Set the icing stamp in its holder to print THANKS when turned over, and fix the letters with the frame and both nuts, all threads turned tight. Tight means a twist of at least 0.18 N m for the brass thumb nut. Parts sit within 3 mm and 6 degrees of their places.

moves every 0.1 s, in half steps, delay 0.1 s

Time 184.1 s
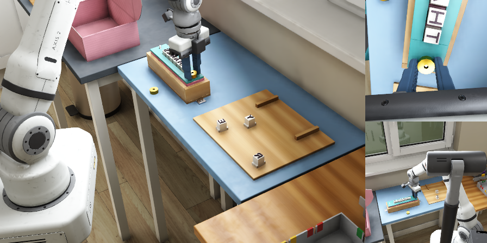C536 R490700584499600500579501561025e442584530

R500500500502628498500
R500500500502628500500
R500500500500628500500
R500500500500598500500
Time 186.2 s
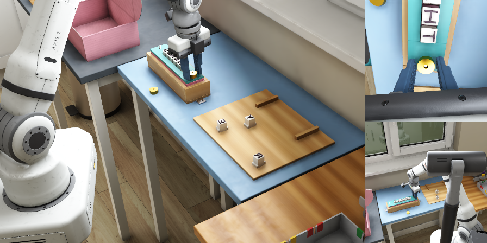C536 R490700584500600500571500571031e442584529

R500500500498372500500
R500500500498372500500
R500500500498372500500
R500498500500372500500
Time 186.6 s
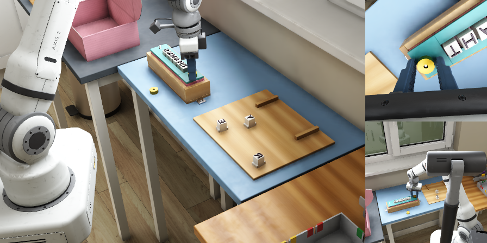C536 R490700584500600500490500600031e442584530

R500498500500372502500
R500498498498372500500
R500500500498372500500
R498500500498372500500
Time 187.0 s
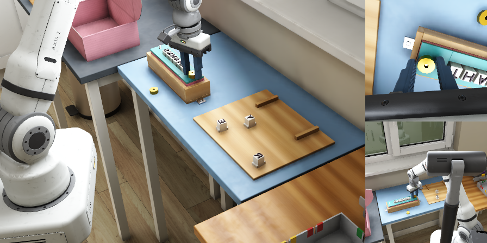C536 R490700584500600500417500555031e442584529

R500500500498374500500
R500500500500374500500
R500500500500372500500
R500498500498372500500
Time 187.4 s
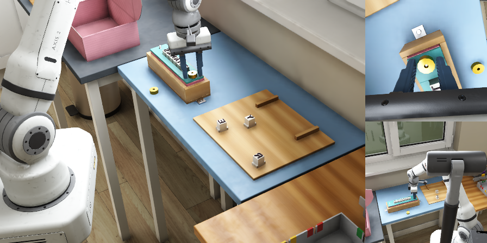C536 R490700584500600500404500471031e442584529

R500498500498372500500
R500500500498372500500
R500500498500372500500
R500500500500372500500
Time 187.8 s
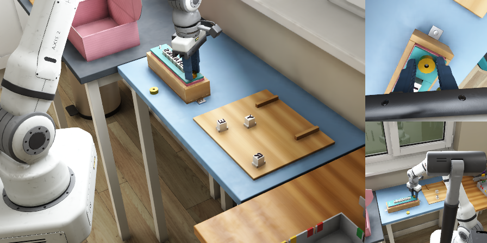C536 R490700584500600500462500407031e442584529

R500498500500374500486
R500500500498404500500
R500500500498450500500
hold
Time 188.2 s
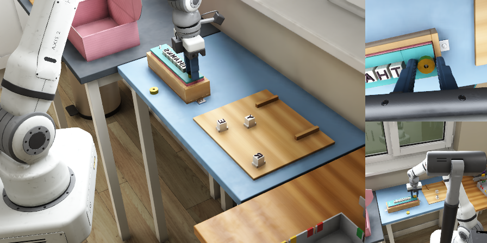C536 R490700584500600500542500409027e442584529

hold
R500500500502532500500
R500500500502578500500
R500500500502614500500
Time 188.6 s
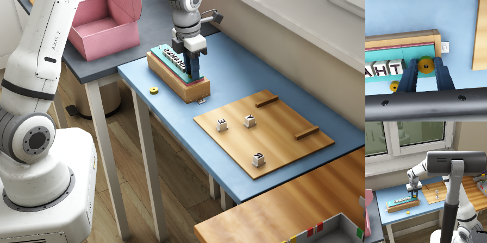C536 R490700584500600500542500409025e442584529

R500500500502626500500
R500500500502628500500
R500500500502628500500
R500500500502628500500
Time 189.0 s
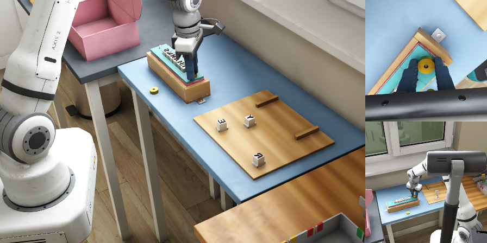C536 R490700584500600500462500408025e442584529

R500500500502628500500
R500500502502628498500
R500500502502628498500
R500500500502628498500
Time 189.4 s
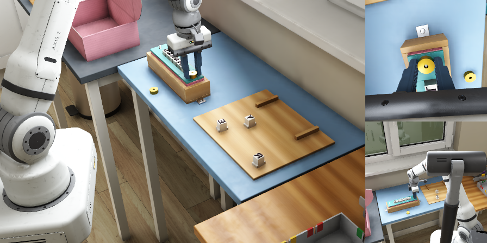C536 R490700584500600500404500471025e442584529

R500500500502628500500
R500500500502628500500
R500500500500628500500
R500500500500628500500
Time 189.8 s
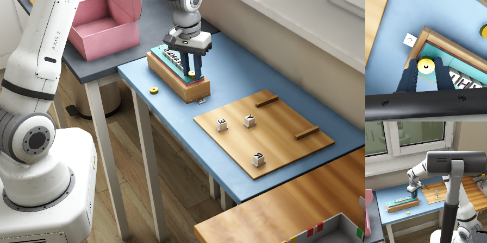C536 R490700584500600500417500556025e442584529

R500500500502628500500
R500500500502628498500
R500500500502628498500
R500500500502628500500
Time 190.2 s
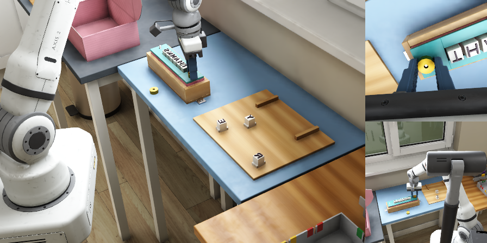C536 R490700584500600500491500600025e442584529

R500500500502628500500
R500500500502628500500
R500500500502628500500
R500500500502628500500
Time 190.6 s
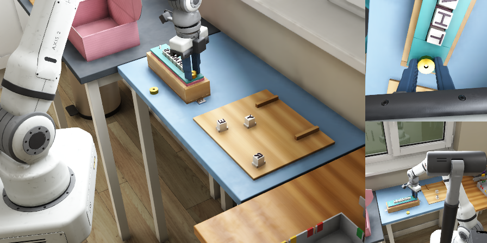C536 R490700584500600500579501561025e442584530

R500500500502628498500
R500500500502628498500
R500500500502628498500
R500500500500598500500
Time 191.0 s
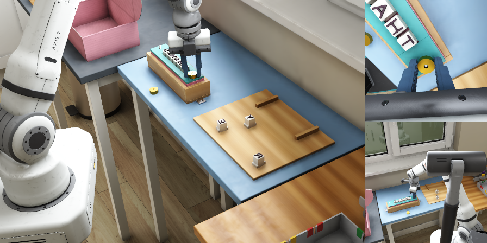C536 R490700584500600500599500488025e442584529

R500500500500550500500
hold
hold
R500500500500500498510
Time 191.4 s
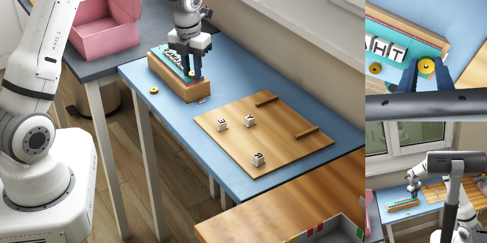C536 R490700584499600500585501447025e442584529

R500500500500500498506
hold
hold
R500500500500498500500
R500500500500468500500
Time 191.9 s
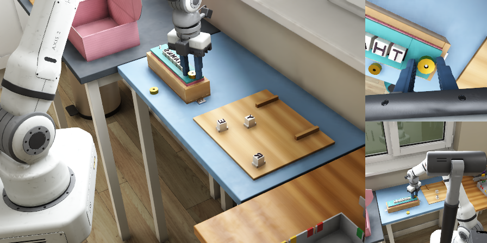C536 R490700584500600500585500447031e442584529

R500500500500422500500
R500500500498386500500
R500498500498374500500
R500500500498372500500
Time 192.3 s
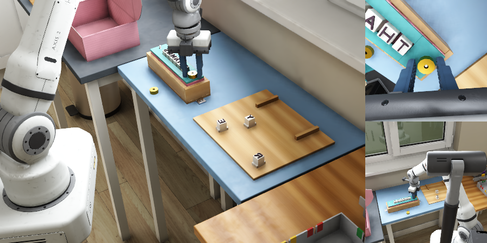C536 R490700584500600500599500489031e442584530

R500500500500372500500
R500500500498372500500
R500498500498372500500
R500498500498372502500
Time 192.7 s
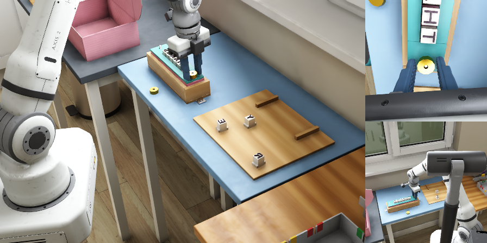C536 R490700584500600500571500570031e442584530

R500500498498374502500
R500500500498374500500
R498500500500372500500
R498500500500372500500
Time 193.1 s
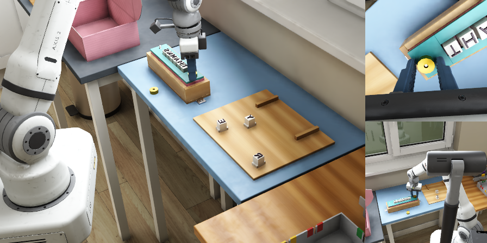C536 R490700584500600500491500600031e442584530

R500500498498372500500
R502500500498372500500
R500498502498372500500
R500500500498372500500
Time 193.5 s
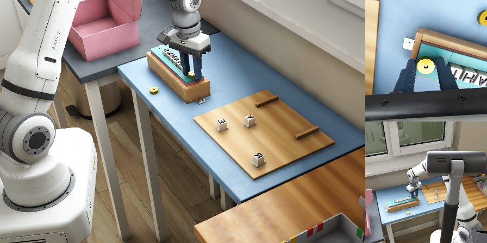C536 R490700584500600500417500556031e442584530

R500500500498372500500
R500500500498372500500
R500500500500372500500
R500498500500372500500
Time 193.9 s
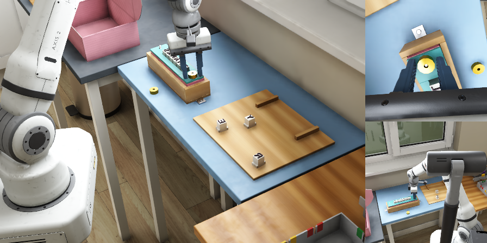C536 R490700584500600500404500471031e442584530

R500498498498372500500
R500500500498372500500
R500500500498372500500
R500500500498374500500
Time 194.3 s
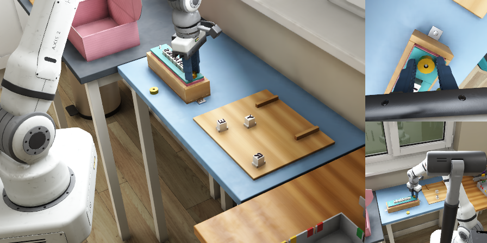C536 R490700584500600500462500407031e442584530

R500500500498374500486
R500500500500404502500
R500500500500450502500
hold
